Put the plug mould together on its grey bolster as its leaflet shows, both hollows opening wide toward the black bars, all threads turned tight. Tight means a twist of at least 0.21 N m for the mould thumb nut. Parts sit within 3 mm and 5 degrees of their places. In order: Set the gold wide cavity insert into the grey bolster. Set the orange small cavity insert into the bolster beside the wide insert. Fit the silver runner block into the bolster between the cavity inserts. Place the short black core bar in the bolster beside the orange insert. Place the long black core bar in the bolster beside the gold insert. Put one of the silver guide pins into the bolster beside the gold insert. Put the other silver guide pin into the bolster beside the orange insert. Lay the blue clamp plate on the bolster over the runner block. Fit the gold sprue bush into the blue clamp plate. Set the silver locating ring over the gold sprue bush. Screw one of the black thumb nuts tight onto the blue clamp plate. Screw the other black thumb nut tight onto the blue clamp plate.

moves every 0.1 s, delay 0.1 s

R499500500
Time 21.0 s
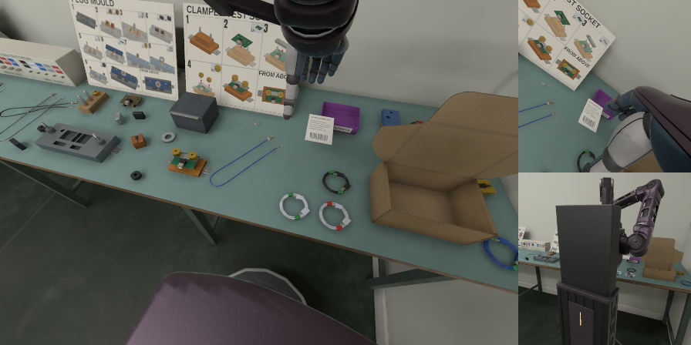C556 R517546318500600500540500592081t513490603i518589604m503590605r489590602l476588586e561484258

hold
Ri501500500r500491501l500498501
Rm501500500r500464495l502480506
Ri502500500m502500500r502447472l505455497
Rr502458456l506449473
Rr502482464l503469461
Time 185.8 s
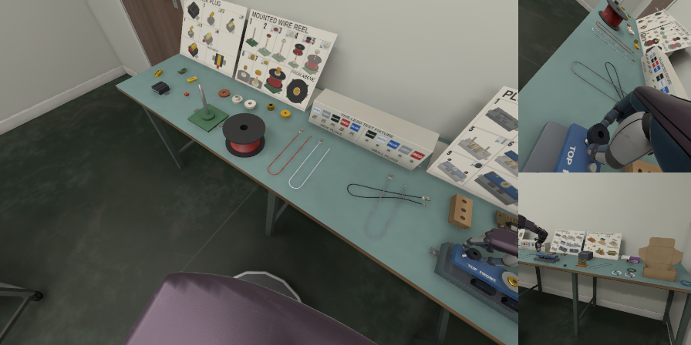C556 R632626275500600500439500579012t512522604i513556605m505538553r492535547l482535543e615556208

hold
R498501500
R498502500
R498503500
R499503500
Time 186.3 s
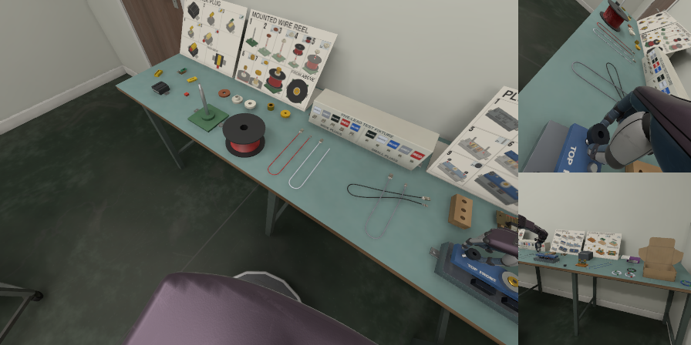C556 R632627275500600500439500579012t512522604i513556605m505538553r492535547l482535543e616556208

R499502501
R499502502t503514496r499501500
R499502502
R499502502
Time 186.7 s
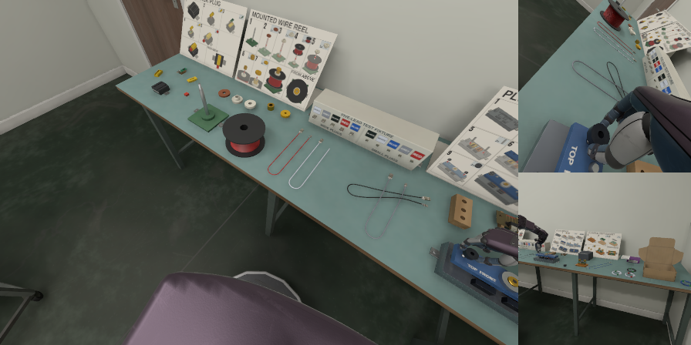C556 R632628276500600500439500579012t513522604i513556605m505538553r491536547l482535543e616556209

R499502501
R498503500
R498503500
R498503500
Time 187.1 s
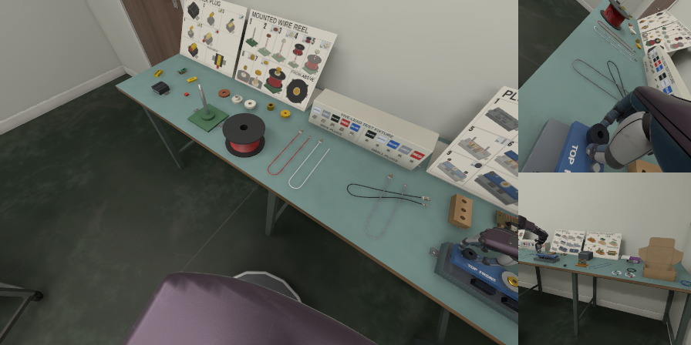C556 R632630276500600500439500579012t513522604i513555605m505538553r491536547l482535543e616557210

hold
hold
R498500500500511500500t503517495
R499499499500523500500t502518495i502486496
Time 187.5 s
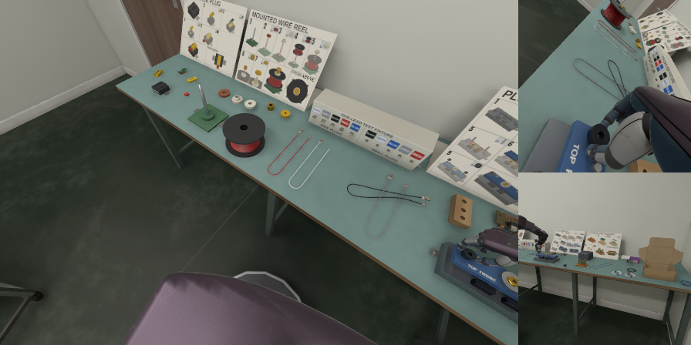C556 R632630276500600500443500582012t513521604i513555605m505538553r491536547l482535543e615557208

R499499499500533500500
R499500499500539500500t503518494i502485495
R498500499500540500500
R498500499500534500500
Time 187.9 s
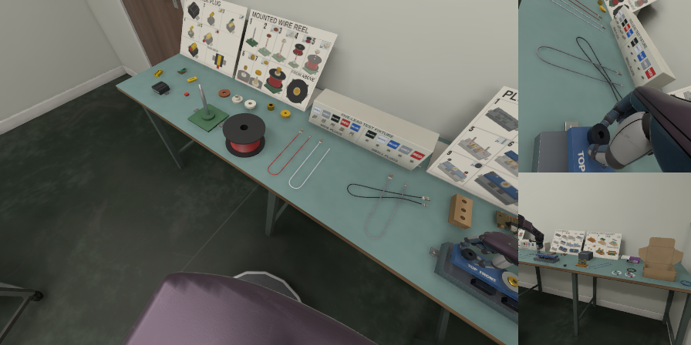C556 R632630275500600500491500600011t512523604i513556605m505538553r491536547l482535543e614554200

R498500500500530500500
R498500500500529500500t504516496
R497500500500530500500
R498500500500531500500
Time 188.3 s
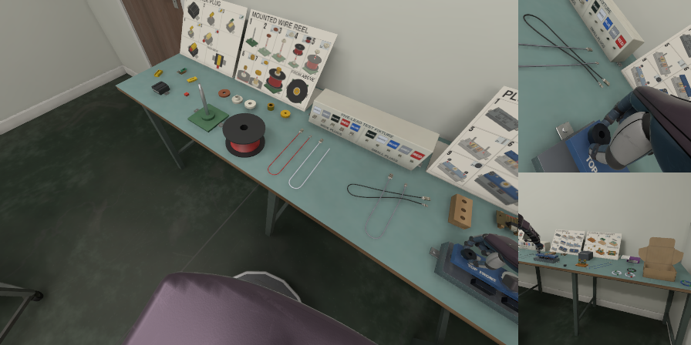C556 R632630275500600500532500595011t512523604i513557605m505538553r491536547l482535543e613553196

R498500500500532500500
R498500500500536500500
R498500500500545500500
R498500500500544499500e507506522
